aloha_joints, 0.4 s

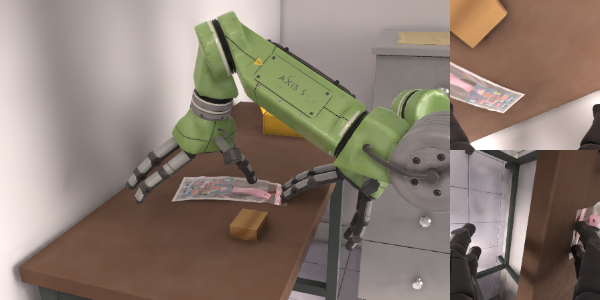R joints -30 -21 55 67 21 -73 19, 535 69 744, 53 33 -78, 67 41 62, 126, tips 19 -75 146, 18 76 146, -18 76 146, -18 -74 147. L joints 9 20 32 66 47 -123 -75, 659 267 839, 34 -3 -94, 32 94 8, 126, tips 18 101 127, 18 -101 130, -18 -103 128, -18 100 130. Torso joints 611. Base. Camera 138 773 1175, 62 -70 -35, -76 -65 -3
[0.155, 0.356, 0.553, 1.155, 0.827, -2.145, -1.301, 1.00, 0.018, 0.101, 0.127, 0.018, -0.101, 0.130, -0.018, -0.103, 0.128, -0.018, 0.100, 0.130, -0.523, -0.367, 0.956, 1.171, 0.375, -1.278, 0.325, 1.00, 0.019, -0.075, 0.146, 0.018, 0.076, 0.146, -0.018, 0.076, 0.146, -0.018, -0.074, 0.147, 0.611, 0.000, 0.000, 0.000]

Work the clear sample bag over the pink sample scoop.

[0.155, 0.357, 0.554, 1.155, 0.828, -2.145, -1.300, 1.00, 0.018, 0.102, 0.126, 0.018, -0.103, 0.128, -0.018, -0.103, 0.129, -0.018, 0.102, 0.128, -0.605, -0.376, 0.960, 1.170, 0.261, -1.281, 0.503, 1.00, 0.018, -0.074, 0.146, 0.018, 0.072, 0.148, -0.018, 0.072, 0.148, -0.018, -0.074, 0.147, 0.611, 0.000, 0.000, 0.000]
